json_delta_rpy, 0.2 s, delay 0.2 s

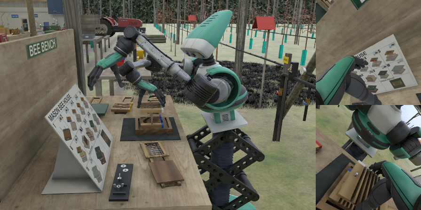R 378 103 118, -8 4 -100, -100 -6 7, 96, tips 15 -14 122, 21 108 123, 4 107 124, -13 106 122, -28 101 104. L 557 361 281, 1 0 -100, -97 -26 -1, 96, tips 15 12 123, 21 -106 124, 4 -106 125, -13 -107 122, -28 -104 102. Base. Camera 402 1453 547, -4 -95 -30, -100 4 0

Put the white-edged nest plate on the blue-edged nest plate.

{"right": {"position": {"x": 0.0, "y": 0.0, "z": -18.8}, "grip": 0.95, "ring": {"ring_x": -0.3, "ring_y": 1.3, "ring_z": -0.6}}}
